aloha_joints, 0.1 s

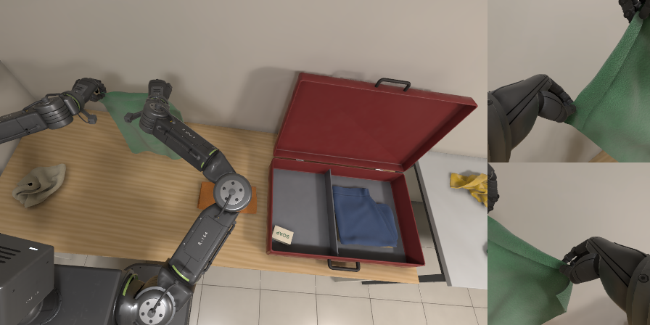R joints 112 34 -99 93 50 -53 67, 670 -84 1280, 49 9 -87, 85 15 50, 0, tips 19 38 102, 21 52 106, 4 47 105, -11 42 103, -23 43 92. L joints 107 38 -97 97 44 -55 70, 670 109 1245, 49 -7 -87, -86 12 -50, 0, tips 14 -37 102, 14 -50 105, 3 -48 104, -11 -44 102, -23 -45 92. Torso joints 803. Base. Camera 105 -328 1965, 45 -7 -89, 7 -99 12
[1.866, 0.666, -1.692, 1.686, 0.769, -0.952, 1.214, 0.00, 0.014, -0.037, 0.102, 0.014, -0.050, 0.105, 0.003, -0.048, 0.104, -0.011, -0.044, 0.102, -0.023, -0.045, 0.092, 1.959, 0.596, -1.720, 1.623, 0.875, -0.929, 1.172, 0.00, 0.019, 0.038, 0.102, 0.021, 0.052, 0.106, 0.004, 0.047, 0.105, -0.011, 0.042, 0.103, -0.023, 0.043, 0.092, 0.803, 0.000, 0.000, 0.000]

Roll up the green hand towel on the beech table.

[1.806, 0.618, -1.717, 1.588, 0.643, -0.874, 1.273, 0.00, 0.017, -0.061, 0.089, 0.017, -0.031, 0.098, 0.004, -0.041, 0.101, -0.011, -0.044, 0.102, -0.023, -0.045, 0.092, 1.904, 0.560, -1.721, 1.522, 0.788, -0.845, 1.186, 0.00, 0.017, 0.061, 0.088, 0.016, 0.030, 0.097, 0.004, 0.040, 0.101, -0.011, 0.042, 0.103, -0.023, 0.043, 0.092, 0.803, 0.000, 0.000, 0.000]
